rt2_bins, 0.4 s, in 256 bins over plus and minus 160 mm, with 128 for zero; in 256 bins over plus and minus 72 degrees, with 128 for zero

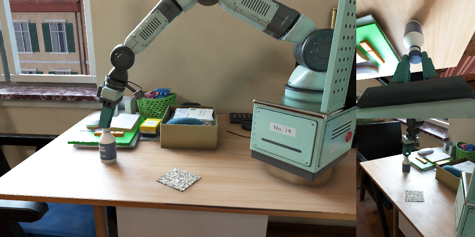R 449 436 143, 23 23 -95, -71 70 0, 29. Camera -352 794 420, 73 -61 -30, -64 -77 0

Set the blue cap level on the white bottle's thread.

0 128 128 123 128 128 128 255
